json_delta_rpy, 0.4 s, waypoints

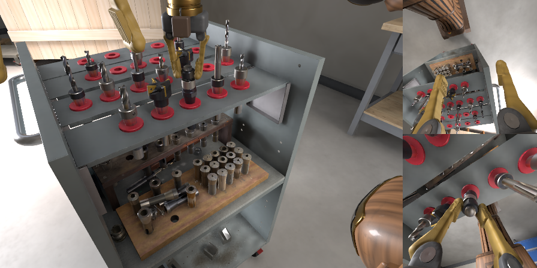R 597 -58 431, 0 0 -100, -70 -71 0, 29. L 392 184 584, -3 0 -100, 0 100 0, 100. Camera 152 210 654, 65 -44 -62, -57 -82 -2

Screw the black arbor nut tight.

{"right": {"position": {"x": -0.8, "y": -0.3, "z": 0.0}, "rotation": {"roll": -0.4, "pitch": 0.2, "yaw": -63.0}, "grip": 0.20}, "left": {"position": {"x": 0.3, "y": -0.5, "z": 0.5}, "rotation": {"roll": 0.0, "pitch": -0.1, "yaw": 0.0}}}
